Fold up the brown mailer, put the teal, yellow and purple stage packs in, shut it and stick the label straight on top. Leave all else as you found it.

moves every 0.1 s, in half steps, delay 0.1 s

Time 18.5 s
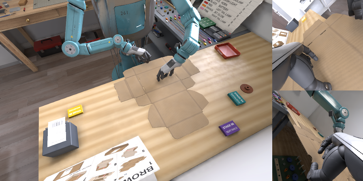C557 R509653408542588480580453463017t517524606i517569607m506544574e397619407 L536652373500600500588500547047t515496623i516411624m506456574e579605449

Li499499500
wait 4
R500500498 Lt499499500
hold
R500500498 L500508500
Lt498499500
hold
R500510498 L502510500
R500526498 L502512500t498499499
R502530496 L502516500500500500500
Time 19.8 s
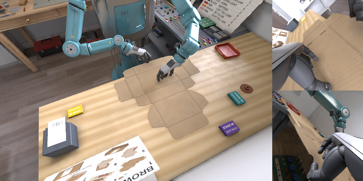C557 R509654408542588480580453463017t517524606i517569607m506544574e398619408 L536652373500600500588500547047t515496623i515411624m506456574e578605449

R504520492 L500520500t497499499
R506508486 L500522500
R508502480 L502524500t497498500
R508500480 L502526500i500499501
R508496482e508492484 L502528500t497497501i500498501
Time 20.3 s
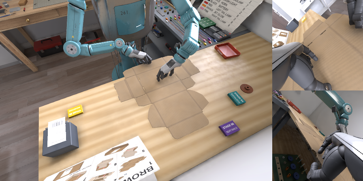C557 R510658405542588480580453463017t517524606i517569607m506544574e399620408 L536652373500600500588500547048t515497623i515411624m506456574e578605449

R508486484502502502500e508490480 L502530502
R506474486504502506500e512488474
R506462484504504510500e518484466 Lt496496500
R508452478506506512500 Li499496500
R508448468508510514500 Lt496495500
